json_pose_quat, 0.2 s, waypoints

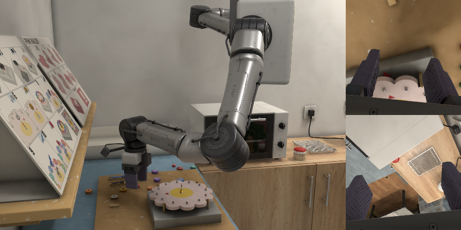R 48 -622 488, 0 0 -100, 0 -100 0, 94. L 371 353 100, -1 0 -100, -7 -100 0, 60. Base. Camera -22 1325 542, 26 -94 -21, -96 -27 -1
{"right": {"position": [0.048, -0.622, 0.488], "rotation": [0.000, 1.000, 0.000, 0.000], "gripper": 0.094}, "left": {"position": [0.371, 0.353, 0.100], "rotation": [0.000, -0.999, 0.036, 0.004], "gripper": 0.060}, "base": [0.000, 0.000, 0.000]}

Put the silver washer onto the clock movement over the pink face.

{"left": {"position": [0.417, 0.338, 0.077], "rotation": [0.001, -0.995, -0.099, 0.000], "gripper": 0.034}}
